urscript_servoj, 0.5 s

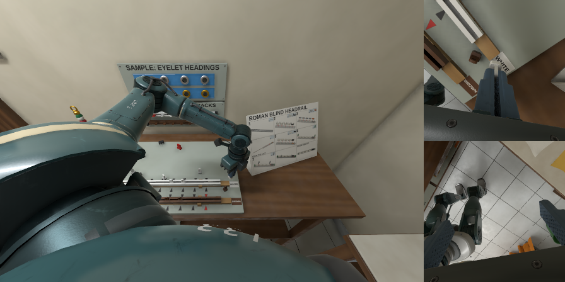R joints 168 73 -124 120 -50 115 -131, 267 -329 491, 0 0 -100, 0 -100 0, 110. L joints 86 46 -112 108 80 -70 -37, 409 208 109, -3 3 -100, 98 -18 -4, 3. Torso joints 481. Base. Head 40 43. Camera 93 53 614, 56 47 -68, 64 -77 0
servoj([2.9379, 1.2687, -2.1710, 2.0904, -0.8773, 2.0156, -2.2795]) # right
rq_move(0) # right
servoj([1.5036, 0.8088, -1.9462, 1.8810, 1.3996, -1.2282, -0.6375]) # left
rq_move(248) # left
set_torso([0.481])
set_base([0.000, 0.000, 0.0000])
set_head([0.6970, 0.7490])

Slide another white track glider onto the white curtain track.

servoj([2.9371, 1.2714, -2.1721, 2.0940, -0.8796, 2.0142, -2.2788]) # right
servoj([1.4548, 0.8593, -1.9118, 1.9095, 1.3626, -1.2629, 0.0306]) # left
rq_move(255) # left
set_torso([0.482])
set_head([0.6954, 0.7484])
